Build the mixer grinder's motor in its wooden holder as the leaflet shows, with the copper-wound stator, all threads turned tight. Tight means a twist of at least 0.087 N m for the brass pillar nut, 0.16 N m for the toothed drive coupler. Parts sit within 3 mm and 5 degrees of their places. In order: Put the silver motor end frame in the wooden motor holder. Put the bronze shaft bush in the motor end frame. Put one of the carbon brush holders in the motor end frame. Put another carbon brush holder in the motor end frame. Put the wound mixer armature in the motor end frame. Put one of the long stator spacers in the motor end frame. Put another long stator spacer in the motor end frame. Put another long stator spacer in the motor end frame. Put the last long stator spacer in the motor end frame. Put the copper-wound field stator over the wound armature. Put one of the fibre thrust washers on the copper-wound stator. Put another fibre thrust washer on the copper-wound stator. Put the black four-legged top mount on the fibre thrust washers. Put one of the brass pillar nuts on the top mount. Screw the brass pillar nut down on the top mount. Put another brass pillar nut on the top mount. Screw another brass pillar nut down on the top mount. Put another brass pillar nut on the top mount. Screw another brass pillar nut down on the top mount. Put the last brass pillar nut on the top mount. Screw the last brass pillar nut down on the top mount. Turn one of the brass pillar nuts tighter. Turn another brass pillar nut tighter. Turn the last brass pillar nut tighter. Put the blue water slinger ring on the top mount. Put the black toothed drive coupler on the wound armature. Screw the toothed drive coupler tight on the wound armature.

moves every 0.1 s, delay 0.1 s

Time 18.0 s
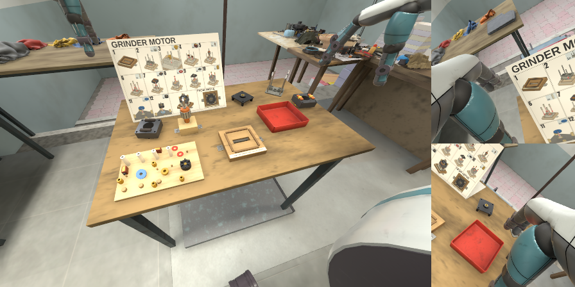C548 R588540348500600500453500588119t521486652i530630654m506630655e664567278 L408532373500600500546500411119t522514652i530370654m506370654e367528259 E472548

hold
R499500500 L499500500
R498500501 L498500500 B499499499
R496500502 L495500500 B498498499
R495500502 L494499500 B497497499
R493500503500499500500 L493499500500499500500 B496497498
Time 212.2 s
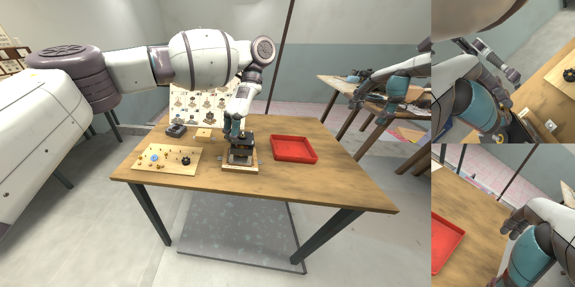C538 R621554355499600499512501599090t522503653i534613655m509613654e666519226 L515573348500600499538501593007t522456653i534428654m509428654e429523328 E504538

Lt500503500i500497500m500497500
hold
Li500501500m500501500
L500500500
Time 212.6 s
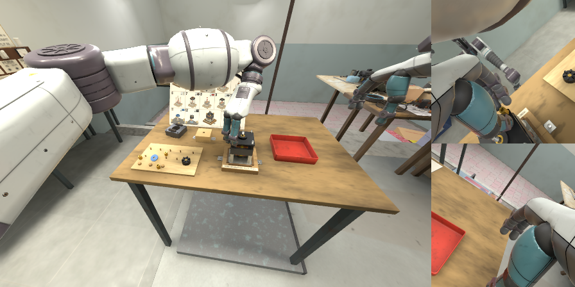C538 R621554355499600499512501599090t522503653i534613655m509613654e666519226 L515573348499600500537500593016t522460653i534424655m509423655e429523328 E504538

hold
hold
L500500500500477500500e485483495
L499500500501454500500e465482491
L497498501501443499500
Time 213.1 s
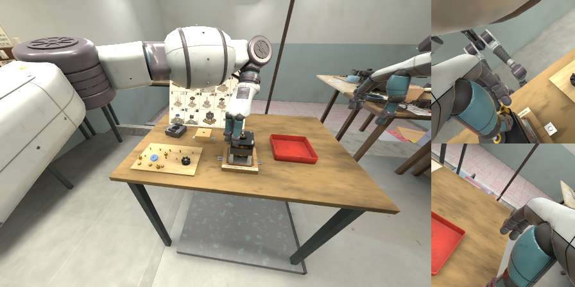C538 R621554354499600499512501599090t522503653i534613655m509613654e666519226 L515572348498600501507499600016t522460653i534424655m509424655e423518326 E504538

L496499499500442498500
L497499499499442498500e440499481
L498499499500443498500
L499498498500444498500e445484473
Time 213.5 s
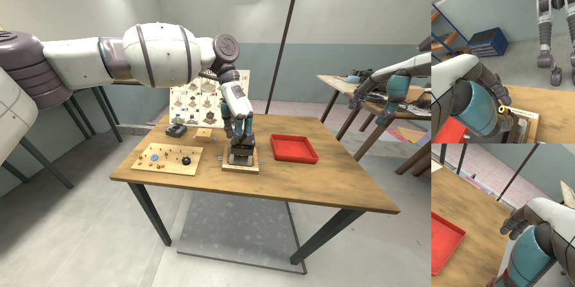C538 R621553354499600499512501599090t522503653i534613655m509613654e666519226 L514573347497600501431498572016t522460653i534424655m509424655e401517319 E504538

L499499498500445498500
L499498498500450497500e462470471
L499498498501456497500
L500498498501461498500e484458474
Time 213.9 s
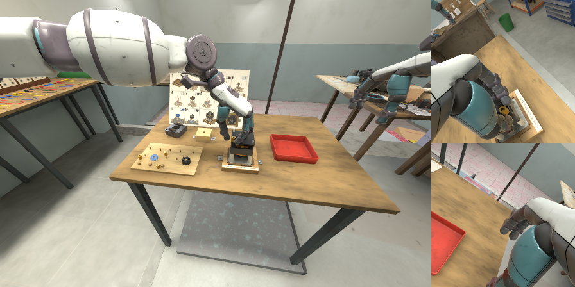C538 R621553355499600499512501599090t522503653i534613655m509613654e666519226 L514572347498600500400498507016t522460653i534424655m509424655e386504308 E504538

L500500498501466498500
L501499498501470498500
L501500499501472499500e510452479
L500500500501473500500e516454481
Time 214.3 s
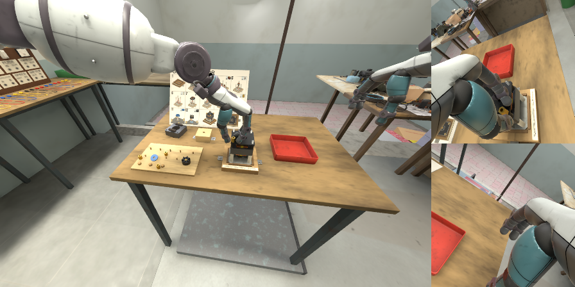C538 R621553355499600499512501599090t522503653i534613655m509613654e666519226 L514572346500600500408500462015t522460653i534424655m509425654e387486300 E504538

L500500500500473500500e514468487
L501500499500473500500e509485495
L501500499501473500500e506498502
L500500499501473501500e505507508
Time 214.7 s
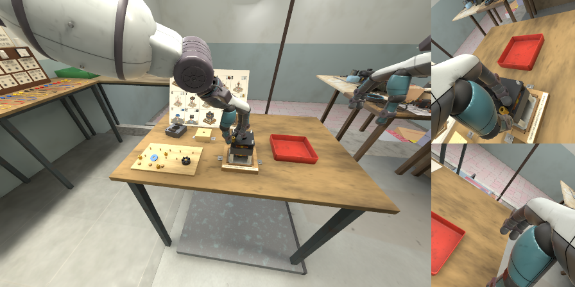C538 R621553354499600499512501599090t522503653i534613655m509613654e666519226 L514572346500600500429500429016t522460653i534424655m509424655e391478297 E504538

L500500500501468501500e507516515
L502500500501460501500e514523524
L502501500500454501500e525524529
L502500500500449501500
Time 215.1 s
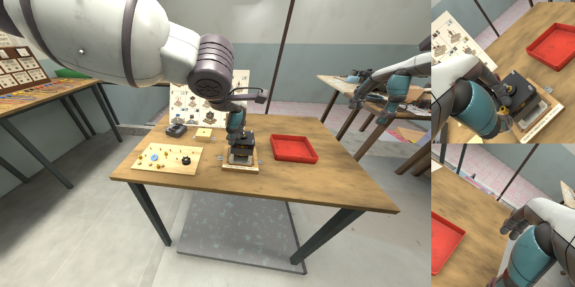C538 R621553354500600499512501599090t522503653i534613655m509613654e666519226 L515572346501600499477500403016t522460653i534424655m509424655e396486305 E504538

L502500501500446502500t500499500i500502500m500502500e558494521
L503500500501445502500t500496500i500505500m500505500e557513528
L503501499500448502500m500505500e550525529
L501502500500467502500t500496500i500505500m500505500
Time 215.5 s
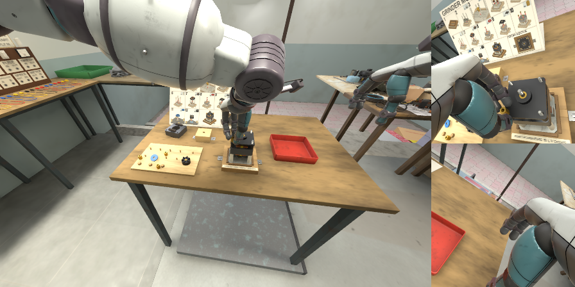C538 R621553355499600499512501599090t522503653i534613655m509613654e666519227 L515572346502600501552499415009t522457653i534428655m509427655e416491316 E504538

L501501499500488503500t500496500i500505500m500500499
Li500505500m500499500
L501499498499500501500t500501500m500501500
Lt500498499i499501499m500504499
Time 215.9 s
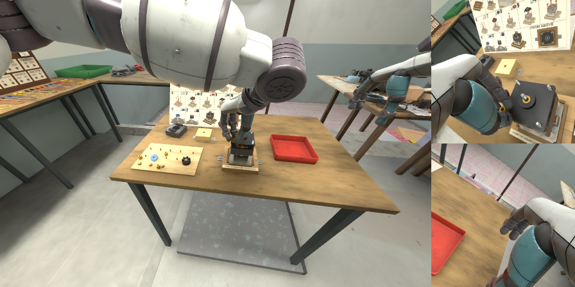C538 R621553355499600499512501599090t522503653i534613655m509613654e666519227 L516572346500600501561501421005t522454653i534431655m509427655e421492317 E504538

L500501500499504501500i499502499
L499501499500524500500t500497499i499502499
L498500498500544500500t500496499m500503499e452509490
L497499498500554499500i500502499e441515486
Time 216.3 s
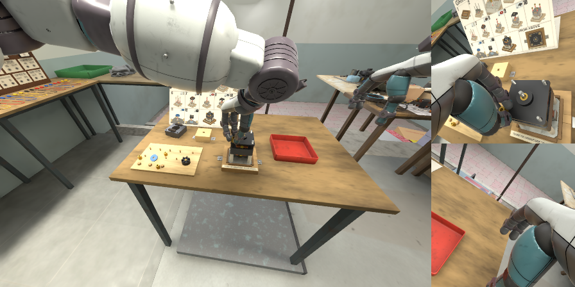C538 R621553354499600499512501599090t522503653i534613655m509613654e666519226 L515572346499600500533500406002t522454652i533432655m509430654e411493315 E504538

L497499498500555499500t500495498i499503498m499504498e437521484
L497500499500551499500t500494498i499504498m499505498e442524484
L497500500500547499500i499505498
L497499500499544498500m500503499e459524486
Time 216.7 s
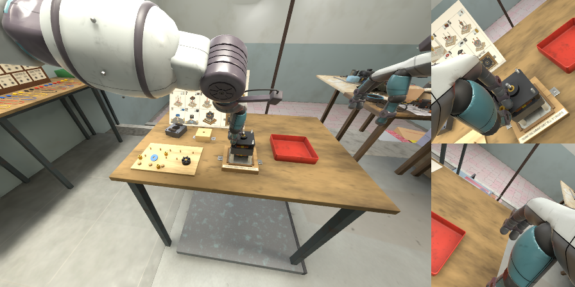C538 R621553354499600499512501599090t522503653i534613655m509613654e666519226 L515573346498600501460500408000t522452652i534431654m508431654e390502309 E504538

L497499501499540498500
L497499501499537498500t500496499
L498499501499535499500e484518496
L499499501499535499500i498506498
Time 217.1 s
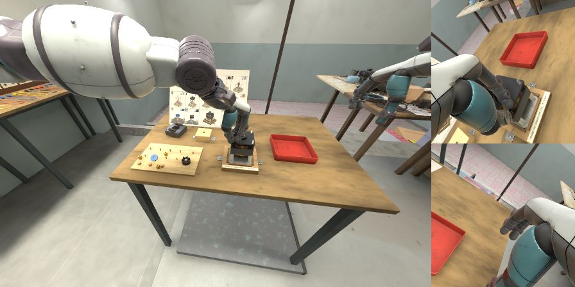C538 R621553354499600499512501599090t522503653i534613655m509613654e666519226 L514572346498600501417499444000t522452652i534431654m509431654e380510306 E504538

L499499501499535499500e495536507
L498500502499535499500m500504499
L498500502499536499500t500495499
L500500502499539500500
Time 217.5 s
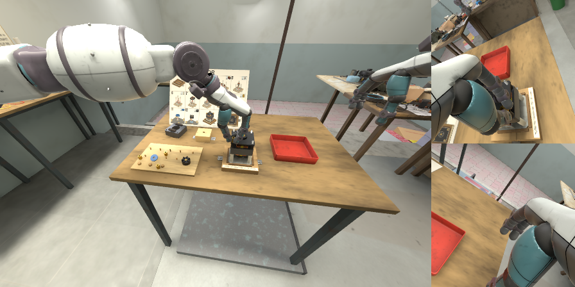C538 R621553355499600499512501599090t522503653i534613655m509613654e666519226 L514572347500600501400500492000t522452652i534432654m509431654e381524310 E504538

L500500502499541500500
L500500502499545501500i499506498m500504498e535520522
L500500502499549501500t500494498
L501500502499553502500e552512525
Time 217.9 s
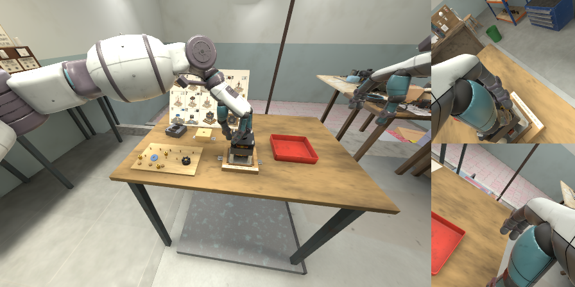C538 R621553354500600499512501599090t522503653i534613655m509613654e666519226 L514572347501600501416500555000t522452652i534432654m509431654e393534318 E504538

L502500502499556502500e559503524
L502500501499558502500e560493520
L502500501500558502500e559488516
L503500500501556503500e555475511
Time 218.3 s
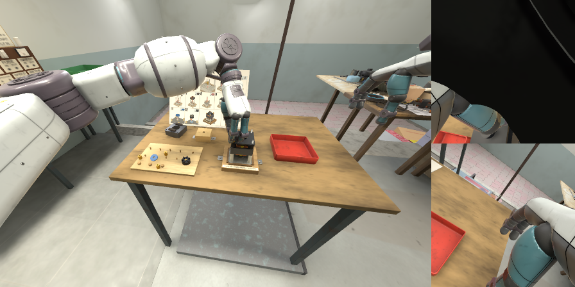C538 R621553354500600499512501599090t522503653i534613655m509613654e666518226 L515572348502600500484500599000t522452652i534433654m509431654e416533327 E504538

L503500500501554503500e547463505
L502499500500539503500t500497499i499502499m500501499e533467501
L501499500500518502500t500501500i500499500m500499500
hold
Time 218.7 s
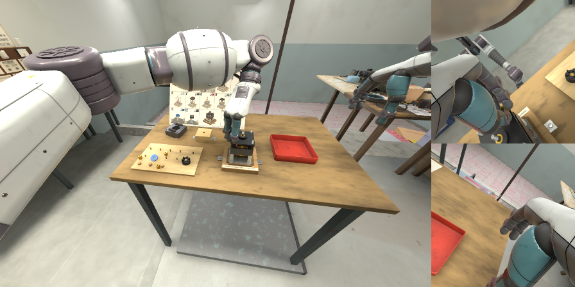C538 R621554355499600499512501599090t522503653i534613655m509613654e666519226 L515573348501600499538500592001t522453652i534431654m509431654e429523328 E504538

Lm500499500
Lt500501500i500499500m500498500
Lt500502500i500498500m500497500
L500500500t500506500i500494500m500493500
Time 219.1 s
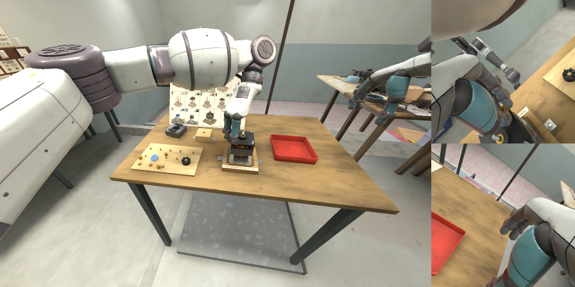C538 R621554355499600499512501599090t522503653i534613655m509613654e666519226 L515573348500600500538500592004t522454652i534430655m509429654e429523328 E504538

Li500493499m500493500
Li499494500m500496501
Li500498500
Lt500501501
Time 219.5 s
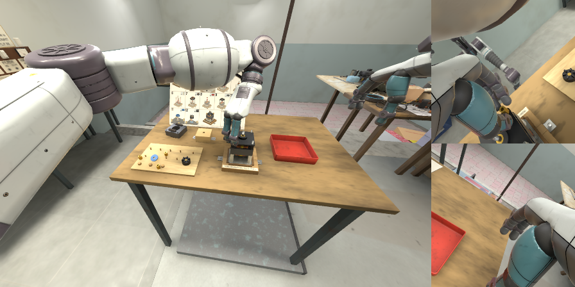C538 R621554355499600499512501599090t522503653i534613655m509613654e666519226 L515573348500600500538500592016t522460653i534424654m509423655e429523328 E504538

Lm500501500
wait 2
L499500500500477500500e485482495
L498500500501453500500e465481491
L496498500501443500500
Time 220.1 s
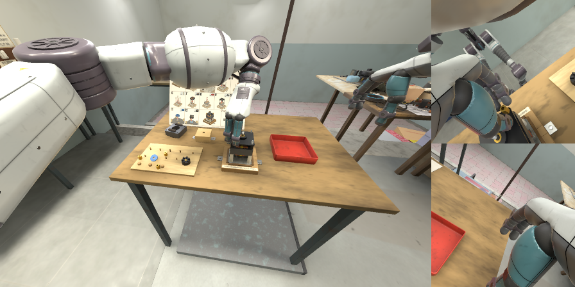C538 R621554355499600499512501599090t522503653i534613655m509613654e666519226 L515573348499600501507499600016t521460653i534424654m509424655e423518326 E504538

L496500499500442499500
Re500500499 L497500499499442498500e441500482
L498499499499442498500
L498498498500443498500e444485473
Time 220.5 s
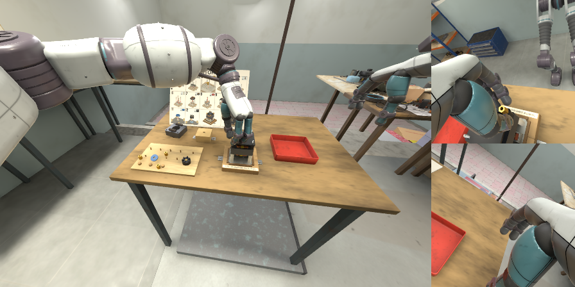C538 R621553354499600499512501599090t522503653i534613655m509613654e666518226 L514573347497600500430498572016t521460653i534424654m509424655e401517319 E504538

Re500503501 L498498498501445498500e450477471
L499498497501451497500e461472471
L500499497501457497500e473467473
L501499498501461498500e484458474
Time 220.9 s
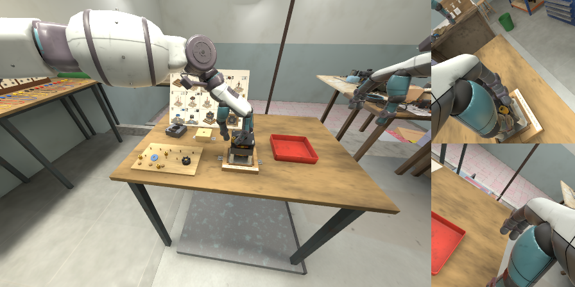C538 R621553354499600499512501599090t522503653i534613655m509613654e666519226 L514572347498600500400498508016t521460653i534424654m509424655e386504308 E504538

L500499498501466498500
L500499498501471498500e502457479
L500499499501473499500
L500500500500473500500m500499500
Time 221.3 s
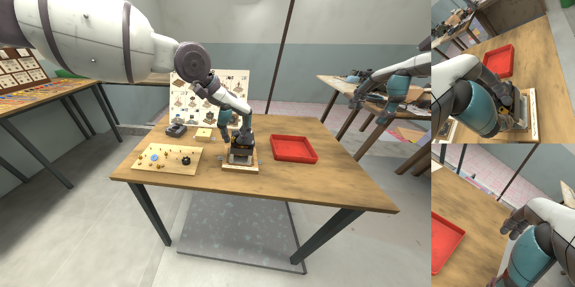C538 R621553355499600499512501599090t522503653i534613655m509613654e666519227 L514572346499600500407499463015t521460653i534424654m509425655e387486300 E504538

L501500500500473500500e514467487
L501500499501473500500e509485495
L501500499501473500500e505498502
L500500500501473500500e504506507
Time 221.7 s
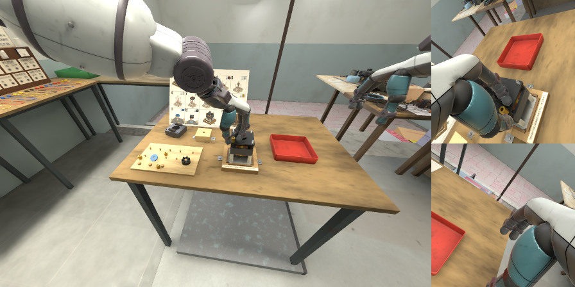C538 R621553355499600499512501599090t522503653i534613655m509613654e666519227 L514572346500600500429500430016t521460653i534424654m509424655e391478297 E504538

L500500500501469501500e506515514
L501500500500462501500e514524523
L502500500500455501500e524525529
L502501500501449501500
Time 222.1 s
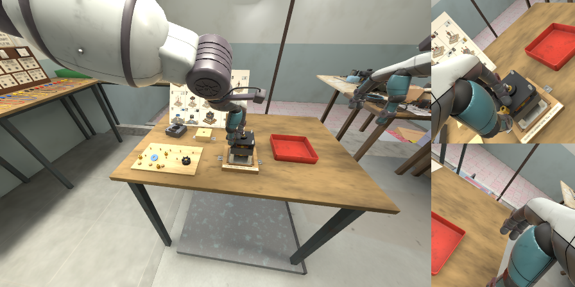C538 R621553355500600499512501599090t522503653i534613655m509613654e666519226 L514572346501600499475499403016t521460653i534424654m509424655e396487305 E504538

L503501500501445502500t500497500m500502500
L504500500501445502500t500494500i500504501m500505500e557511527
L503500500500448502500m500505500e550526529
L500502500499465502500t500494500i500505500m500505500
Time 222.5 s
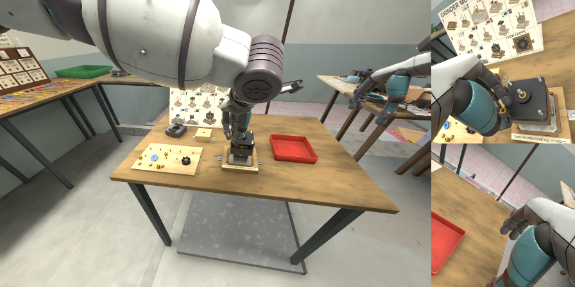C538 R621553354499600499512501599090t522503653i534613655m509613654e666519227 L515572347502600501551500414008t522456654i534426655m509427655e416491315 E504538

Lt500495500i500506500m500500499
L500500497500497502500t500499500i500507500m500499500
Li499506500
Lt500495499i499502499m500502500
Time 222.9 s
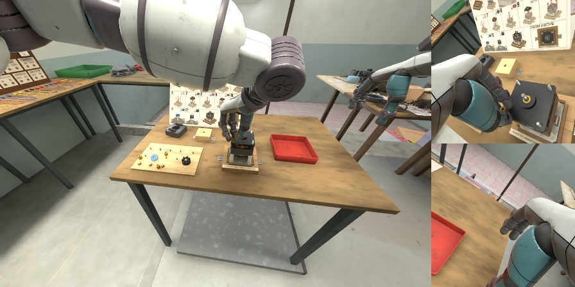C538 R621553355499600499512501599090t522503653i534613655m509613654e666519227 L515572346500600501561501421004t522454654i535431656m509428655e421491317 E504538

L500501501499503501500t500492498i498503498m500504499
L500500500499521501500t501490497i499504497m500505498
L498500499500543500500t501492497i499503498m500503499e455509491
L496500498500554499500
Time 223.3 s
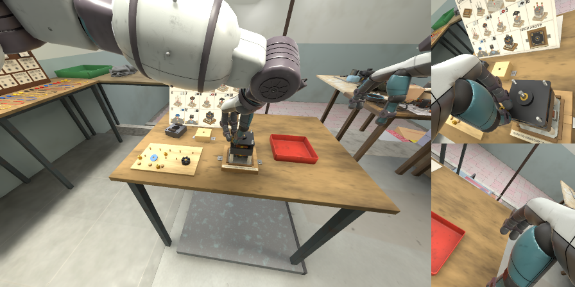C538 R621553355499600499512501599090t522503653i534613655m509613654e666519226 L515573346499600500535500406001t521452653i534432654m509429654e412493315 E504538

L496499499500555499500t502491497i499503499m500504498e436520484
L497499500500551499500i499505498e442522483
L497499501500547498500
L497499501499544498500t500492497e457525486
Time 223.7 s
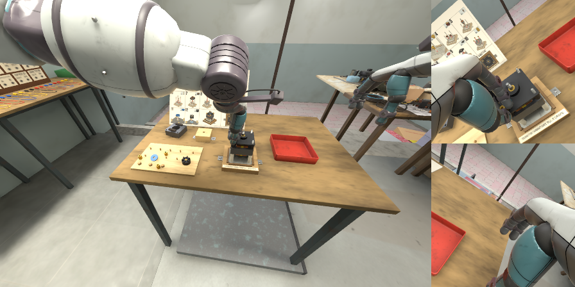C538 R621553354499600499512501599090t522503653i534613655m509613654e666519226 L514572346498600500462500408000t522451653i534431654m509430654e390501309 E504538

L497499501499540498500
L498499501500537498500e477519492
L498499502500536498500
L499499502499535499500
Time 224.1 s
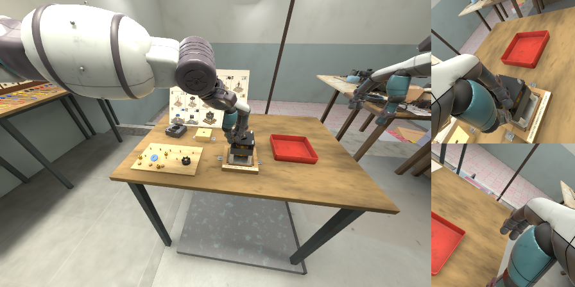C538 R621553355499600499512501599090t522503653i534613655m509613654e666519226 L514573346499600501418500443000t521451653i534431654m509430654e380510306 E504538

L499499502499535499500e496535507
L499499502499535499500
L499499502499536500500
L500499501499539500500
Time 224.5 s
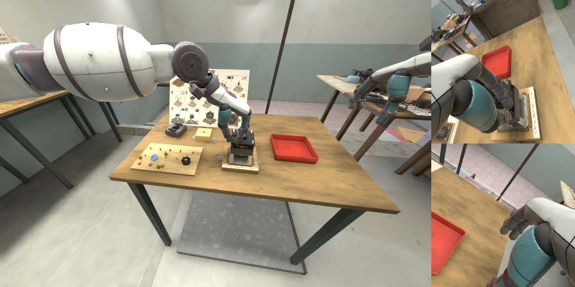C538 R621553354499600499512501599090t522503653i534613655m509613654e666519226 L514572347499600502400499490000t522450652i534431654m509430654e380523310 E504538

L500499501498541500500
L500499502498545501500e534522522
L501499502499549501500
L502499501499553501500m499505498e550511524
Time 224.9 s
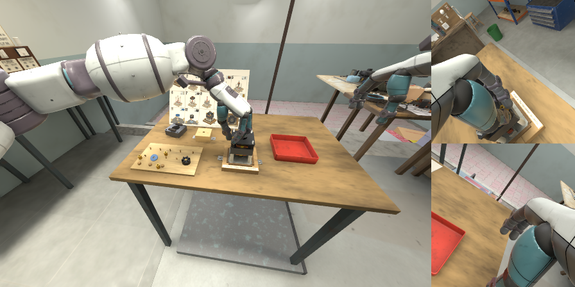C538 R621553354500600499512501599090t522503653i534613655m509613654e666519226 L514572347500600501415500553000t521450652i534431654m509429654e393533318 E504538

L502500501499556501500e556505523
L502500500500557502500e558494520
L503499500500557502500e560489517
L503499500500557502500e555473511
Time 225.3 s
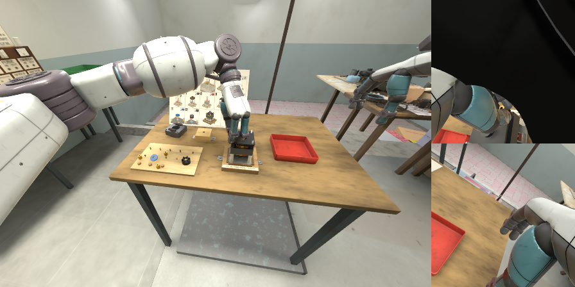C538 R621553354500600499512501599090t522503653i534613655m509613654e666519226 L514572348502600500481500598000t521451652i534432654m508431654e415533326 E504538

L503499499500557502500t501492498i499504499m500503499e549460505
L502499499501541503500t500497499i499502499m500501499e535469502
L501499499501518503500t500499500i500499500m500499500
Lt500500499
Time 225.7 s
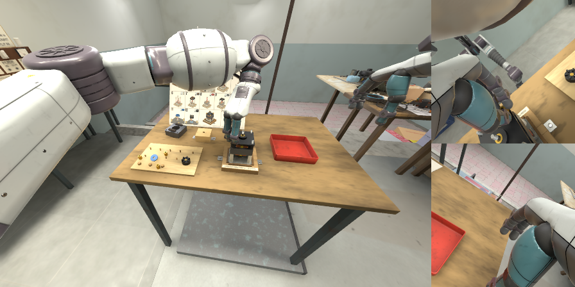C538 R621553354499600499512501599090t522503653i534613655m509613654e666519227 L515572348500600500538500593001t521452653i534431654m508431653e429523328 E504538

Lt500500499i500499500m500498501
Lt500501499i500499500m500498500
Lt500501500i500498500m500497500
Lt500505500i500494500m500494500
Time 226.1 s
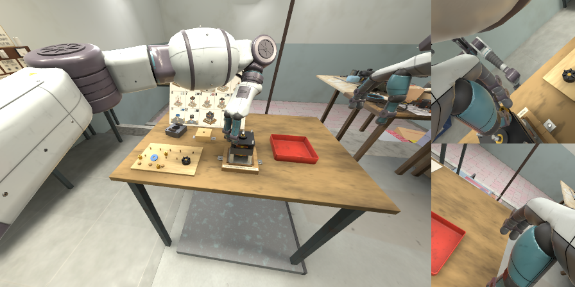C538 R621553354499600499512501599090t522503653i534613655m509613654e666519226 L515572348499600500538500593004t521454652i534429654m508428654e429523328 E504538

Lt500507501i500494500
Lm501497501
Lt500503501
hold
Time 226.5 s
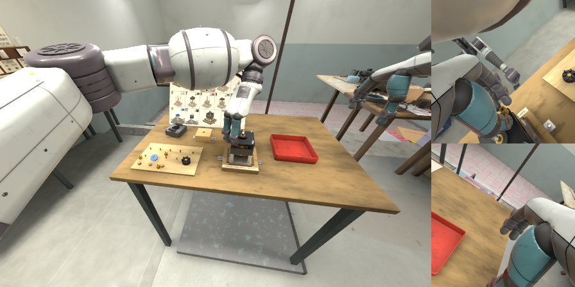C538 R621553354499600499512501599090t522503653i534613655m509613654e666519226 L515572348499600500538500593016t521460653i534424654m509424655e429523328 E504538

hold
L499500500500477500500i500501500e485482495
L498500500500454500500e465481491
L496499500500443499500
L497499499500442498500
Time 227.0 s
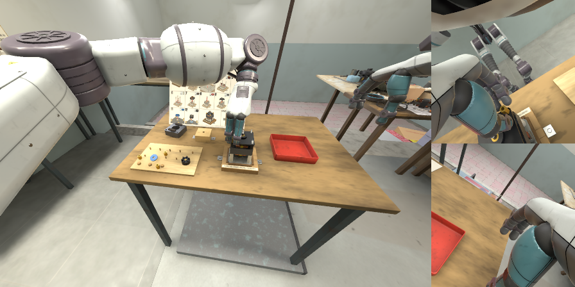C538 R621553355499600499512501599090t522503653i534613655m509613654e666519226 L515572348498600501497499600016t521460654i534424654m509424655e418518325 E504538

L497499499500442498500e441500482
L498498499500443498500e441492477
L499498498500443498500e445484473
L499498497500445498500
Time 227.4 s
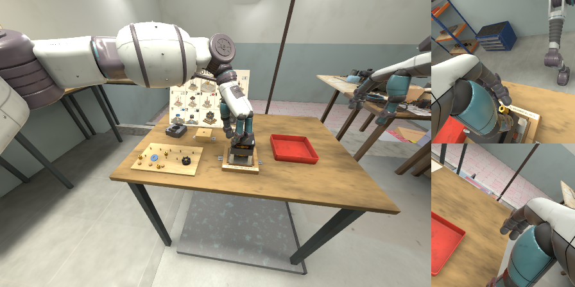C538 R621554355499600499512501599090t522503653i534613655m509613654e666519226 L514573348497600501424498564016t521460654i534425654m509424655e396514316 E504538

L499499497500451497500e462474472
L500498498501457497500
L500499498501460498500e485457474
L500500498501465498500
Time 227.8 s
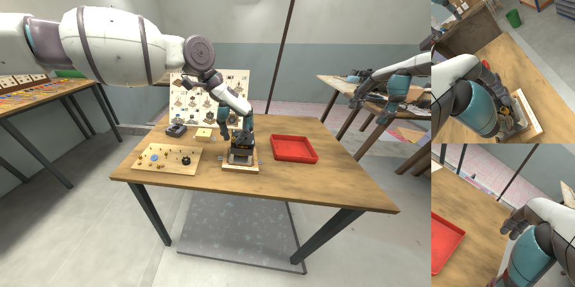C538 R621553355499600499512501599090t522503653i534613655m509613654e666519226 L514572347498600500400498501016t521460654i534425654m509424655e385500306 E504538

L501499498501470498500e504455479
L501500499501473499500
L500499500501473500500e515456482
L500500500500473500500e514468487
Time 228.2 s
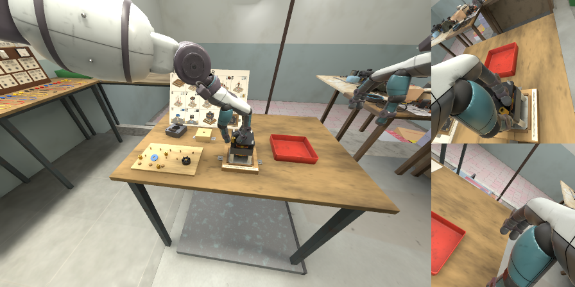C538 R621553355499600499512501599090t522503653i534613655m509613654e666519227 L514572347500600500409500458015t521460654i534425654m509425654e389482298 E504538

L501500499500473500500e510484495
L501501499501473500500e506498502
L501500500501473500500e505507508
L500500500500468501500e507516515
